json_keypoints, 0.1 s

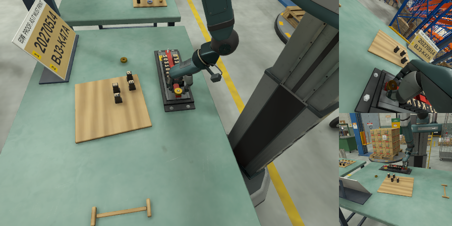R 339 -196 48, 0 0 -100, 79 -61 0, 14, tips 15 26 125, 15 66 125, 7 43 65. Base. Camera 617 200 555, -32 -51 -80, -88 48 4
{"arm": {"points": [339.0, -196.1, 168.5, 326.0, -186.1, 48.4, 352.6, -206.6, 48.5], "thumb": [14.8, 26.2, 124.5], "index": [14.9, 66.0, 125.4], "middle": [6.6, 43.5, 65.4]}, "base": [0.0, 0.0, 0.000]}

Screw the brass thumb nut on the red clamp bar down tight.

{"arm": {"points": [339.2, -195.9, 168.5, 331.4, -190.1, 48.4, 347.4, -202.3, 48.5], "thumb": [15.8, 36.2, 122.5], "index": [16.8, 56.1, 122.4], "middle": [6.6, 44.7, 62.7]}, "base": [-0.1, 0.0, 0.000]}
